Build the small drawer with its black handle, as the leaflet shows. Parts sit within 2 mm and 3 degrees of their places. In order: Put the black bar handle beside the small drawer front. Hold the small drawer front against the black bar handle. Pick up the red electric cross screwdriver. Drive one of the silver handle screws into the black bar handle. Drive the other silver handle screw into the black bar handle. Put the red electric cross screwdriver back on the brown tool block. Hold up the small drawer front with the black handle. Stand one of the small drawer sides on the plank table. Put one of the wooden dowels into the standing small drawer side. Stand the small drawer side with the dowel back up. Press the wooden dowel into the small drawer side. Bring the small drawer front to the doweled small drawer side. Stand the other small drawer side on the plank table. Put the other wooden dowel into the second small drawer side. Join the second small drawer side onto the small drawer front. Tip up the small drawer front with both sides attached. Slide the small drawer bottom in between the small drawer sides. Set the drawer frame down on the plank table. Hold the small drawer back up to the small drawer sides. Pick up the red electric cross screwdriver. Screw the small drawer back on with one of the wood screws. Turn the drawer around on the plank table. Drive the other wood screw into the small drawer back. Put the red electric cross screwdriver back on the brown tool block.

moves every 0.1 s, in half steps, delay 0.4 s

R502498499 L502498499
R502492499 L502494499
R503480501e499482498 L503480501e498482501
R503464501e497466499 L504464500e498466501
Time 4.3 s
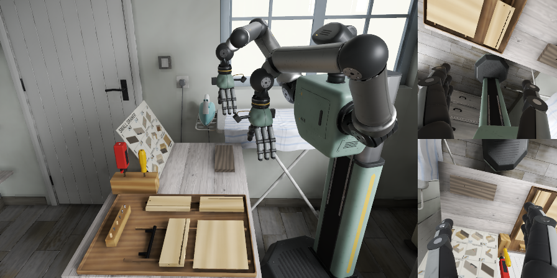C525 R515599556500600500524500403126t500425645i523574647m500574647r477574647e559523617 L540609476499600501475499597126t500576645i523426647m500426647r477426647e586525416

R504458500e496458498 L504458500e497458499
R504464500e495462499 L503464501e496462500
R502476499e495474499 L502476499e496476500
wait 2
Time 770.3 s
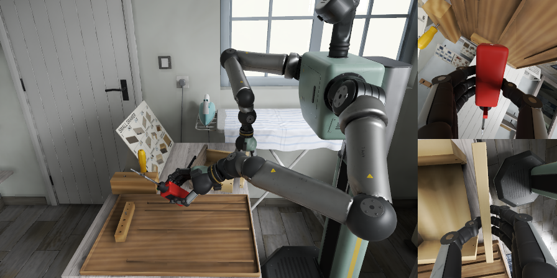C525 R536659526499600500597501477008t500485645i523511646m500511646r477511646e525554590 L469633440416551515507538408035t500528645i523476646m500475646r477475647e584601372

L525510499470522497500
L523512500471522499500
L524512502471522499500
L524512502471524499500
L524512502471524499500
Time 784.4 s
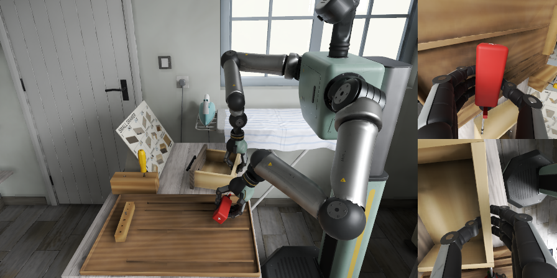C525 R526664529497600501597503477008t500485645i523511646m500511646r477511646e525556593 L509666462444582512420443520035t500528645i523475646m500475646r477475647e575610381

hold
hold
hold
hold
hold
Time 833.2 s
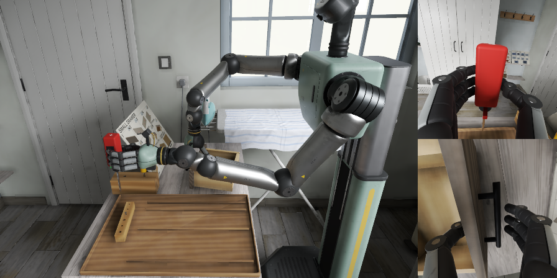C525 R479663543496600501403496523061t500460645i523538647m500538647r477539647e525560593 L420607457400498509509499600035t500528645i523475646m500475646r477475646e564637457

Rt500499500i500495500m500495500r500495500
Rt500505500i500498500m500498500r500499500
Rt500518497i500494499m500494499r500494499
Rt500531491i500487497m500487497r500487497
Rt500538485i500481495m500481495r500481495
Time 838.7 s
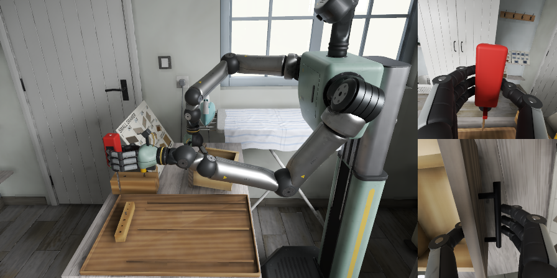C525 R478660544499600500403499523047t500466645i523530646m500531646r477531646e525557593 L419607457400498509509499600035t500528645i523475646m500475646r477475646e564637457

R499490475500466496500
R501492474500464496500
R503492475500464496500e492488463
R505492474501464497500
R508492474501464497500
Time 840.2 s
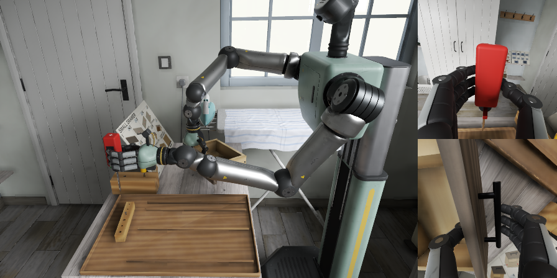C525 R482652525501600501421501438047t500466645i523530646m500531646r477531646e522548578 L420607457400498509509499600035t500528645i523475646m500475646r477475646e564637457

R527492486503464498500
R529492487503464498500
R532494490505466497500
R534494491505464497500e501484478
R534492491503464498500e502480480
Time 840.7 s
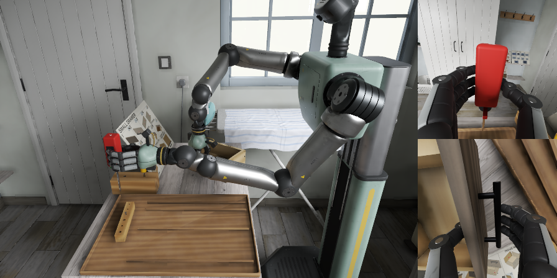C525 R488652520500600501447501415047t500466645i523530646m500531646r477531646e522546576 L420607457400498509509499600035t500528645i523475646m500475646r477475646e564637457

R533492492503464498500
R533494497504464500500
R536494497504464500500 Lt500465485i500518494m500521493r500523491
R537492499504464500500
R535492500504466500500
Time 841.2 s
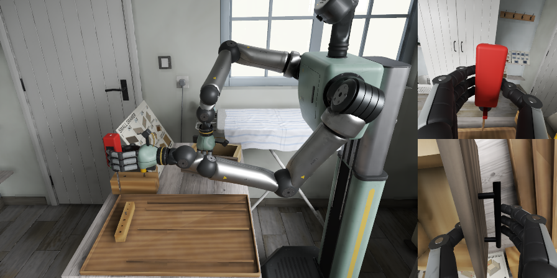C525 R495652517500600501475501403047t500466645i523530646m500531646r477531646e523543575 L420607457400498509509499600035t500528645i523475646m500475646r477475646e564637457

R533494501504466500500
R534494503504464500500
R535492507504464500500
R534492510504464500500e505480492
R534494510504464502500e505480492
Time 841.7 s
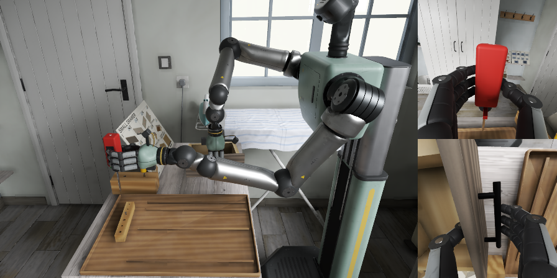C525 R505652517499600501513501401047t500466645i523530646m500531646r477531646e524540576 L420607457400498509509499600035t500528645i523475646m500475646r477475646e564637457

R534494510504464502500e504482495
R531492512505466501500
R530492515504466502500
R528494516504464502500
R528494516504464502500
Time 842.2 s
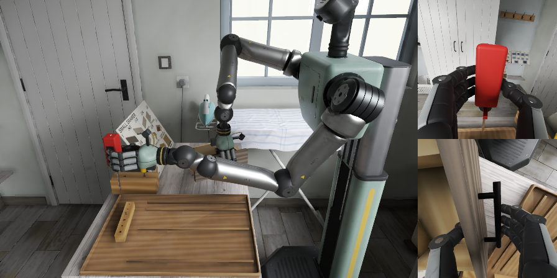C525 R513652518499600501547501411047t500466645i523530646m500531646r477531646e525536577 L420607457400498509509499600035t500528645i523475646m500475646r477475646e564637457

R528492516504464502500
R526492520504466502500
R522494522502466503500e508484505
R521494523502464503500
R518492522502464503500
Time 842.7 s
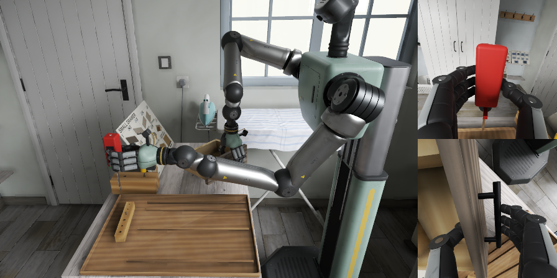C525 R521652523499600501574501433047t500466645i523530646m500531646r477531646e526533580 L420607457400498509509499600035t500528645i523475646m500475646r477475646e564637457

R518494522502466503500
R518496522503466505500e503502517
R513508518503472505500e496524521
R510520513500482504500e492540519
R506526506500490504500e489548513
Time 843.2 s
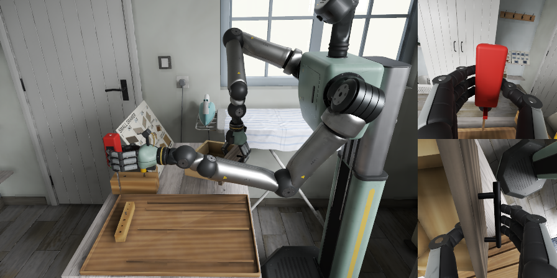C525 R526652528499600500591501458047t500466645i523530646m500531646r477531646e528531584 L420607457400498509509499600035t500528645i523475646m500475646r477475646e564637457

R503522501t500538484e490538503
R504510500
R504498500
hold
hold
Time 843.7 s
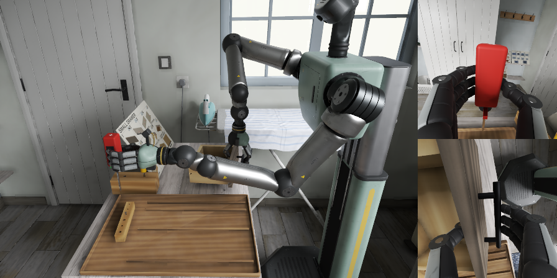C525 R528658532499600500598501480047t500466645i523530646m500531646r477531646e527541590 L420607457400498509509499600035t500528645i523475646m500475646r477475646e564637457

hold
hold
hold
hold
hold
hold
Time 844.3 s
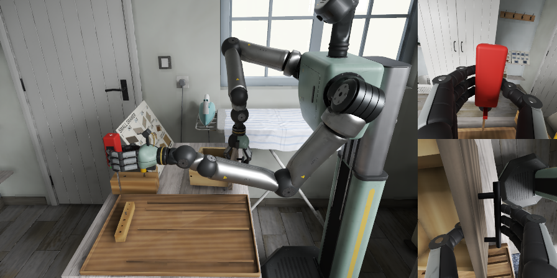C525 R528659532499600500598501480047t500466645i523530646m500531646r477531646e527541590 L420607457400498509509499600035t500528645i523475646m500475646r477475646e564637457

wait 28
Rm500480495
hold
R499496498501500506500
R496504498502500508500
R496508498
R498508497
R499506498
R500504500
R503500501501502506500
R503496501
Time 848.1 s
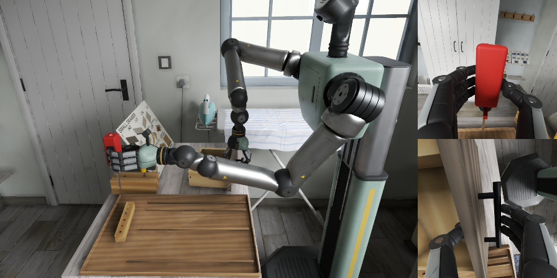C525 R527662532497600501598503480047t500466645i523530646m500531646r477531646e526543588 L420607457400498509509499600035t500528645i523475646m500475646r477475646e564637457

hold
R503494501502500503500
hold
hold
Rt500533488i500483496m500482496r500483497
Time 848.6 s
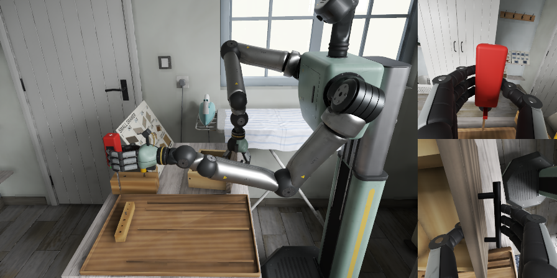C525 R527663532497600501598503479047t500466645i523530646m500531646r477531646e525544588 L420607457400498509509499600035t500528645i523475646m500475646r477475646e564637457

Rt500515497i500493499m500492499r500493499
Rt500499500i500500501m500500501r500500501
Ri500501500m500501500r500501500
hold
Rt500500499i500501499m500501499r500501499
Rt500499500i500502500m500502500r500502500
Rt500495500i500507500m500507500r500506500
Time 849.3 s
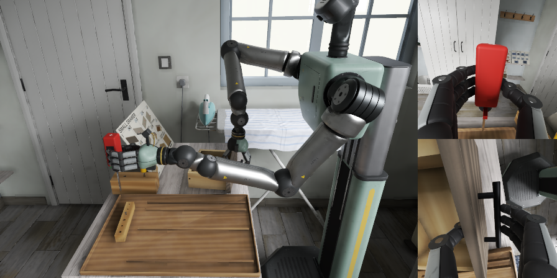C525 R527663532496600501598504479051t500463645i523532647m500532647r477532647e525544588 L420607457400498509509499600035t500528645i523475646m500475646r477475646e564637457

Rt500490500i500510500m500510500r500509500
Rt500492500i500509500m500509500r500509500
Rt500495500
hold
hold
hold
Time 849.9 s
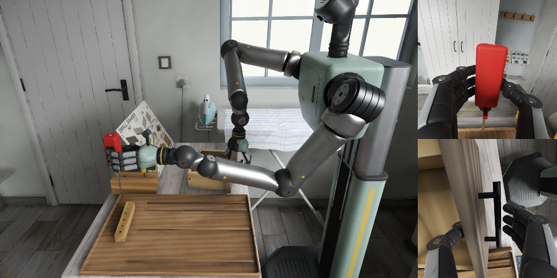C525 R527663532495600502598505479065t500457645i523540647m500540647r477540646e525544587 L420607457400498509509499600035t500528645i523475646m500475646r477475646e564637457

R502484499
R502466499
R503448501
R503434501t500501500i500498500m500498500r500498500
R503426501t500505500i500495500m500495500r500495500e523444514
R498426501500504500500t500508500i500491500m500492500r500491500
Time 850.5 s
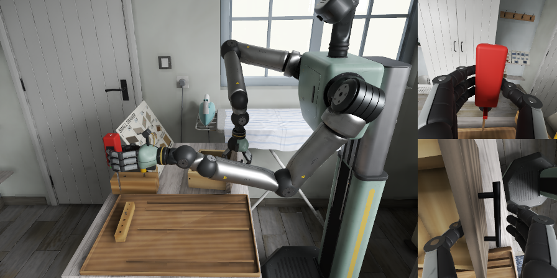C525 R527661532495600502598505479072t500454645i523543647m500544647r477544646e526541588 L420607457400498509509499600035t500528645i523475646m500475646r477475646e564637457

R494438501497512499500t500511500i500489500m500490500r500489500
R493456504495520499500t500512500i500490500m500490500r500490500
R490478506493526500500t500509498i500495499m500495499r500496499
R486496508491532501500t500501500i500499500m500499500r500499500
R484502508491534501500t500501500i500498500m500498500r500498500
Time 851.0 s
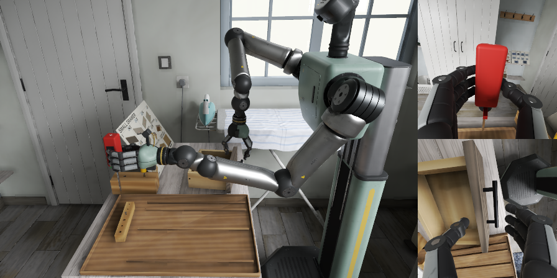C525 R526642532495600501597505477061t500459645i523537647m500538647r477538647e532529593 L420607457400498509509499600035t500528645i523475646m500475646r477475646e564637457

R484502508490534499500t500507499i500497500m500496500r500497500
R485502507490534499500t500520494i500490498m500490498r500490498e508512525
R486504508492536498500t500501500i500499500m500499500r500500501
R486502508492536498500i500502501r500501501
R485502507489534497500
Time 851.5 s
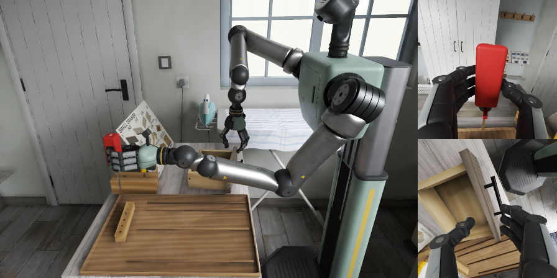C525 R522639534495600495587502450046t500467645i523530646m500531647r477531646e535531602 L420607457400498509509499600035t500528645i523475646m500475646r477475646e564637457

R484502508489534497500r500501500
R485502509491534496500i500501500
R486502508491534496500
R485502507490534495500
R485502507490534495500e510512520
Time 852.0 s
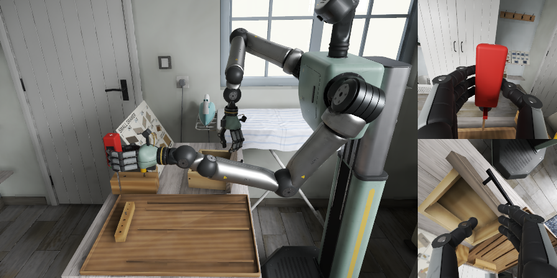C525 R518640536494599487565494424040t500471644i523528647m500528646r477528647e538535610 L420607457400498509509499600035t500528645i523475646m500475646r477475646e564637457

R485502507490534495500
R485502507491534493500
R485504507490534492500
R484502508489534493500
R485502507489534493500 L502498499
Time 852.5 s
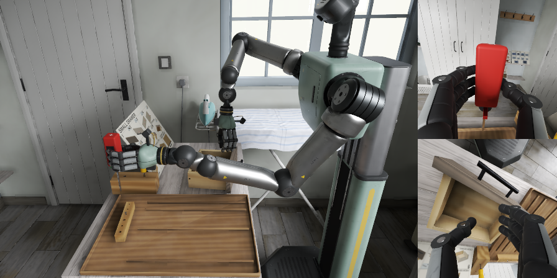C525 R513641538493598480537483409041t500470645i523529647m500529646r477529647e541539616 L420607457400498509509499600035t500528645i523475646m500475646r477475646e564637457

R486502508490532492500 L503506498
R485502509490532492500 L503516498
R485502507489534490500e508510509 L505530497
R485502507489534490500e508510509 L505538497
R485502507489532490500 L505542497
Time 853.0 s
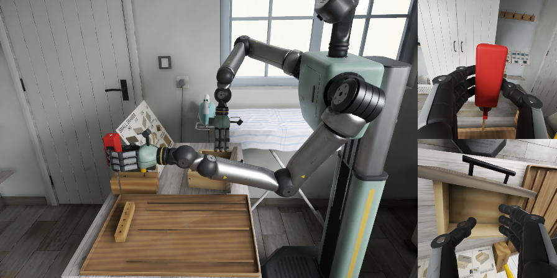C525 R508642540493596472504472404041t500470645i523529647m500529646r477529647e544544622 L420608457400498509509499600035t500528645i523475646m500475646r477475646e564637457

R485502507489532490500 L505538497
R484502508491532489500 L503536498
R485502507490532487500 L503530498
R485502507488532488500 L503524498
R485504507488530488500 L503520498
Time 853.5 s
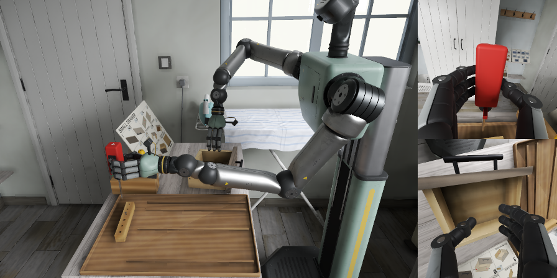C525 R503643542492593465471464411041t500470645i523529647m500529646r477529647e547548626 L420618457400498509509499600035t500528645i523475646m500475646r477475646e567639457

R485502507490530487500 L502514499
R485502507489532486500 L502510499
R485502507489532486500 L502504499
R485502507489532486500e503506505 L503498498
R485502507489530486500e501508502 L503496498e497498490
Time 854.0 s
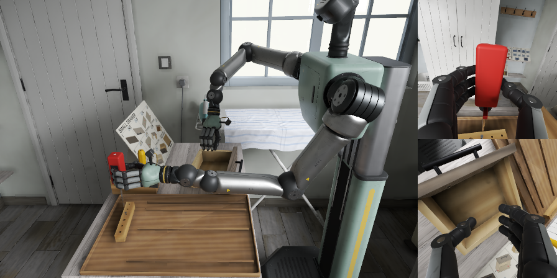C525 R498645544492590458442461429041t500470645i523529647m500529646r477529647e550553629 L420626457400498509509499600035t500528645i523475646m500475646r477475646e568640456

R485502507490530483500
R485502507490530483500
R484502508488528484500
R485504507490528483500
R485502507490530483500
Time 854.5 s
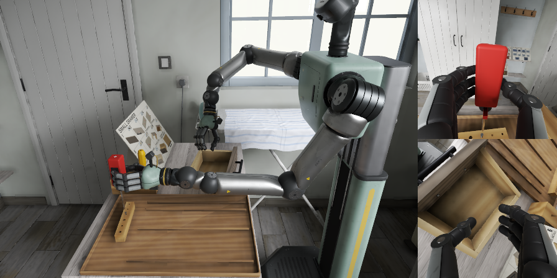C525 R493646546491587451418466454041t500470645i523529647m500529646r477529647e551556630 L420627457400498509509499600035t500528645i523475646m500475646r477475646e568640455

R485500507490530483500
R485502507489528481500
R484502505489528481500
R485504507489528481500
R485502507489528481500
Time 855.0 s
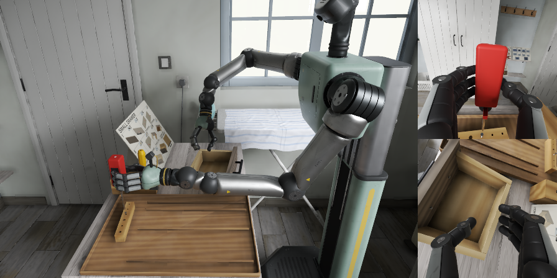C525 R488647548491583445404478483041t500470645i523529647m500529646r477529647e552560632 L420627457400498509509499600035t500528645i523475646m500475646r477475646e568640455

R487502505489526481500e498510497
R489502504491522485500e495504496
R492500502494516490500e498506497
R498498501497508495500
hold
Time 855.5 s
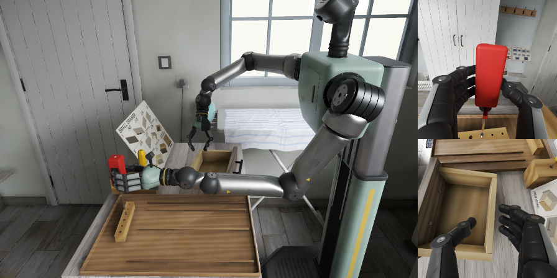C525 R483648550490578438401496511041t500470645i523529647m500529646r477529647e553564632 L420627457400498509509499600035t500528645i523475646m500475646r477475646e568640455

hold
hold
hold
hold
R502498496 L502496496
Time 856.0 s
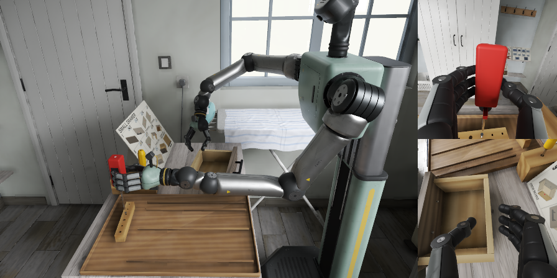C525 R482648551489576436402503520041t500470645i523529647m500529646r477529647e553565632 L420627457400498509509499600035t500528645i523475646m500475646r477475646e568640455

L504496495
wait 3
R500506493 L501502497
R499518487 L499506498
R499530479502500499500 L499508498
R499538475 L502508499
